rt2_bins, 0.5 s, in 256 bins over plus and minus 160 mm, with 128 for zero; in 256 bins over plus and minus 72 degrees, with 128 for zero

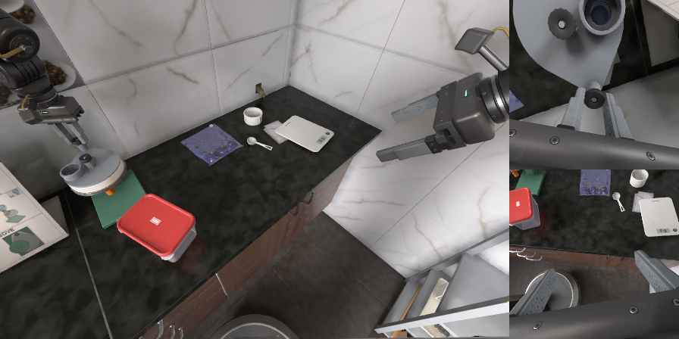R 428 -261 368, 41 49 -77, 83 -55 9, 110. L 601 506 218, 2 1 -100, -10 100 1, 26. Base. Camera 128 -1 612, 66 -1 -75, -1 -100 0

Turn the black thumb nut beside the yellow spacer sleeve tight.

0 128 128 128 128 128 128 0 128 128 128 128 128 26 220 128 128 128
